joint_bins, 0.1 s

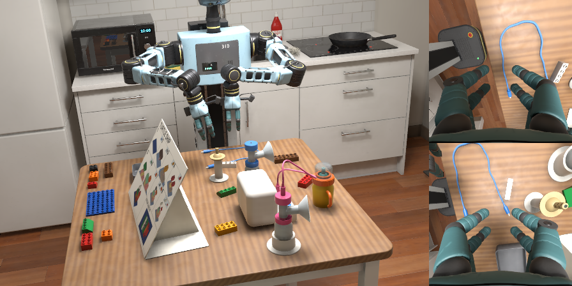R joints 89 37 -88 81 99 -80 50, 554 -135 141, 3 25 -97, 99 -12 0, 36, tips 18 -26 131, 19 26 131, -19 26 131, -19 -26 131. L joints 71 15 -75 98 -107 102 67, 421 -5 104, 0 0 -100, 98 -19 0, 36, tips 19 26 131, 19 -26 131, -19 -27 131, -19 27 131. Torso joints 712. Base. Camera 2352 -390 880, -91 14 -40, 18 98 -6

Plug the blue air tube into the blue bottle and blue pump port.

126 122 126 120 125 126 113 83 128 128 128 128 128 128 128 128 128 128 128 128 128 128 128 128 128 128 128 84 128 128 128 128 128 128 128 128 128 128 128 128 128 128 128 128
